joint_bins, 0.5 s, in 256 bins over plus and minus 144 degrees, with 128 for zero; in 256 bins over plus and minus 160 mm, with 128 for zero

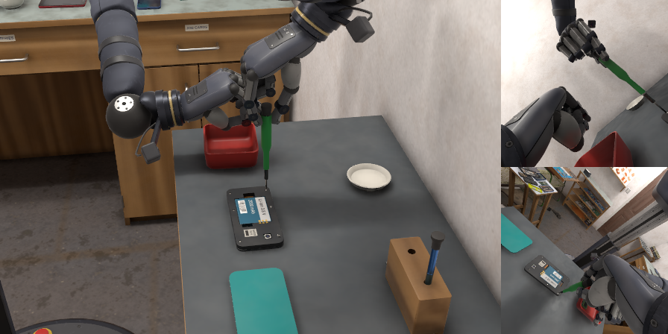R joints 72 2 -98 52 104 -103 -148, 475 -35 1021, -4 5 -100, -95 -32 2, 1, tips 16 37 124, 16 62 125, 7 45 63, -10 43 56, -22 42 51. L joints 16 18 -82 80 -79 -88 106, 465 77 961, 83 26 -49, -51 2 -86, 0, tips 21 -44 81, 17 -48 124, 6 -44 74, -10 -40 66, -23 -38 60. Torso joints 920. Base. Camera 509 -868 1489, -6 83 -56, 100 7 -1

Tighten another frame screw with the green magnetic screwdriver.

128 128 128 128 128 128 128 0 128 128 128 128 128 128 128 128 128 128 128 128 128 128 128 128 128 128 128 128 128 128 0 128 128 128 128 128 128 128 128 128 128 128 128 128 128 128 128 128 128 128
